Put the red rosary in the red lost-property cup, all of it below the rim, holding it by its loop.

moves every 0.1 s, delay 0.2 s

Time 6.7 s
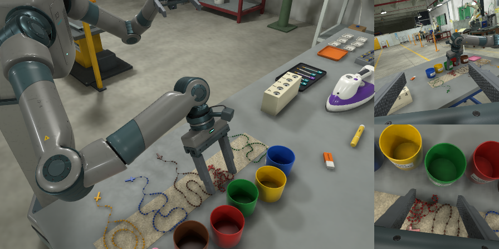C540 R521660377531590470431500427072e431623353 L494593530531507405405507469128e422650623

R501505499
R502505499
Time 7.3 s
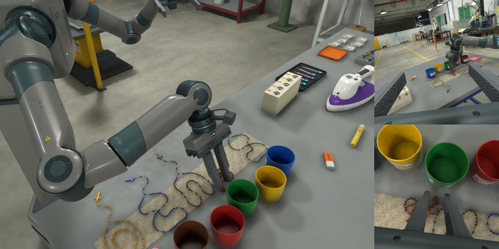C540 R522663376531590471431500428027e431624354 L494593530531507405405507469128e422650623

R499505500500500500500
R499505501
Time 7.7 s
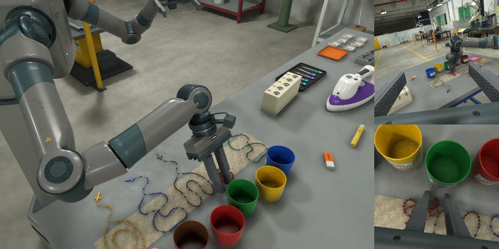C540 R523665376532590470431500428027e431625354 L494593530531507405405507469128e422650623

R499506500
R499506501
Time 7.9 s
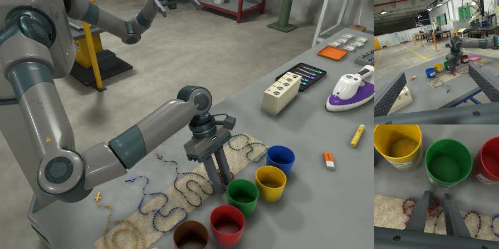C540 R523666376531590470431500427027e430626354 L494593530531507405405507469128e422650623

R499506500
R499499501
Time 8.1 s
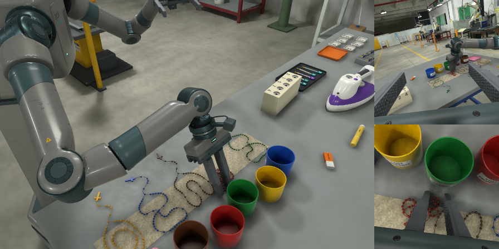C540 R523668376531590470431500428027e430626354 L494593530531507405405507469128e422650623

hold
hold
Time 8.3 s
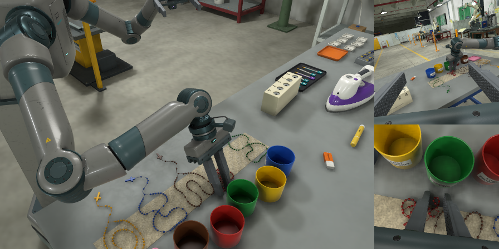C540 R523668376532590470431500428027e430626354 L494593530531507405405507469128e422650623

hold
hold
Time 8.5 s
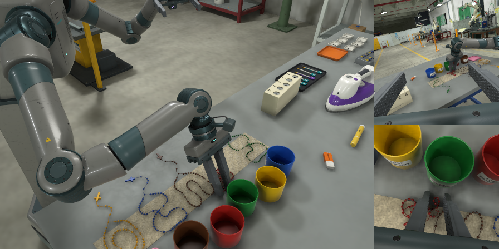C540 R523668376531590470431500428027e430626354 L494593530531507405405507469128e422650623

hold
R499499500500500500473
hold
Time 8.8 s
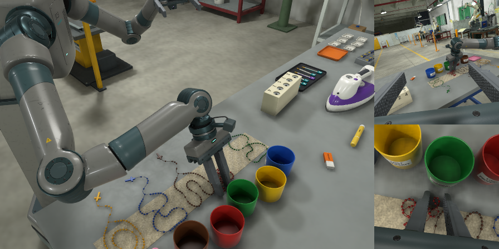C540 R523668376531590470431500428027e430626354 L494593530531507405405507469128e422650623

hold
hold
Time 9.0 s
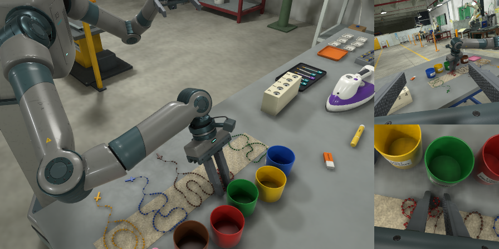C540 R523668376531590470431500428010e430626354 L494593530531507405405507469128e422650623

hold
hold
R499493501
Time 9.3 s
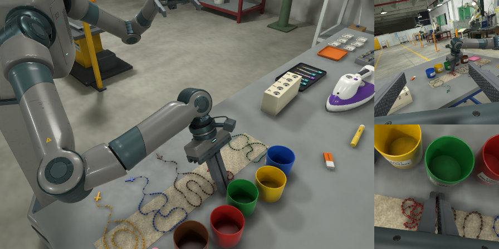C540 R523668376531590470431500427005e430626354 L494593530531507405405507469128e422650623

R499486501
R499471502e507488498
R499458502e511477496
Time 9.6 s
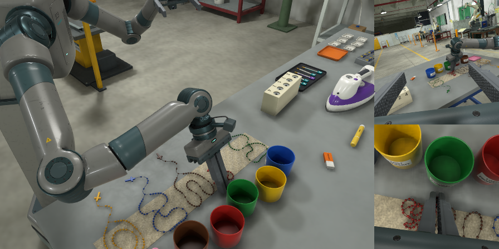C540 R523667376531590470431500427005e430626354 L494593530531507405405507469128e422650623

R499444503e514466494
R499436505e517457494
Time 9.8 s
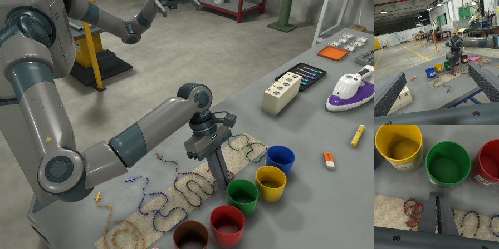C540 R523663376531590470431500428005e431625354 L494593530531507405405507469128e422650623

R500431505e517452494
R500430505501500500500e518451497
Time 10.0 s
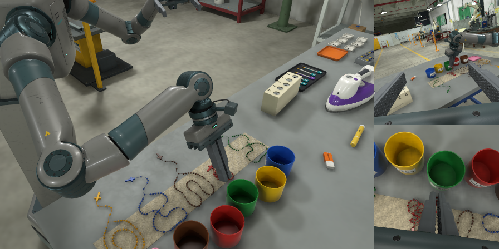C540 R523653376532590470431500427005e433619353 L494593530531507405405507469128e422650623

R500430505e515453498
R499430504e514453500
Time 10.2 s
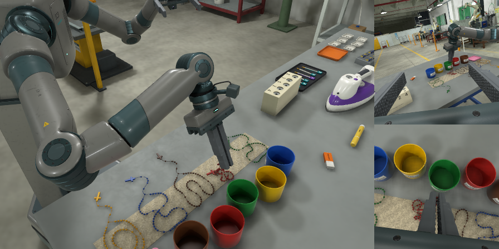C540 R523642377531590470431500427005e436611351 L494593530531507405405507469128e422650623

R499430503e515453503
R499430502e514452504
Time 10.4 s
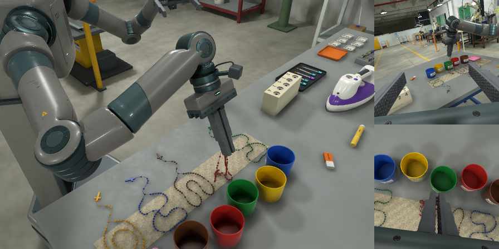C540 R523630378531590470431500427005e438603351 L494593530531507405405507469128e422650623

R500430500e512453505 Le501501499
R499431497e509454506
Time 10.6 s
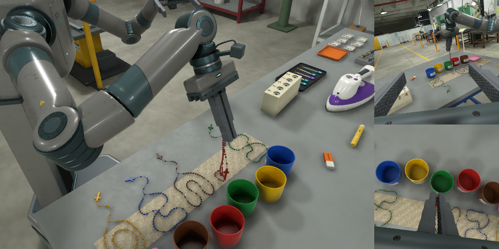C540 R523619378531590471431500427005e440595351 L494593530531507405405507469128e422650623

R499435494e505455505
R499442493e503459505
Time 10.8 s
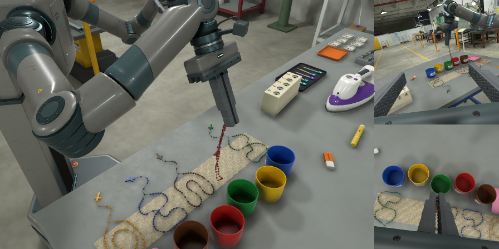C540 R524607378531590471431500427005e442587351 L494593530531507405405507469128e422650623

R498455493e501467504
R498469495e500476503
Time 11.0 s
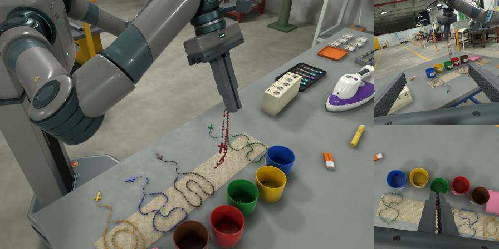C540 R524597377531590471431500427005e443579352 L494593530531507405405507469128e422650623

R498484497e500486502
R499492499
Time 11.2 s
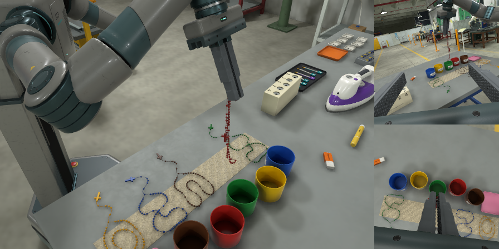C540 R523589376531590471431500427005e443573353 L494593530531507405405507469128e422650623

hold
hold
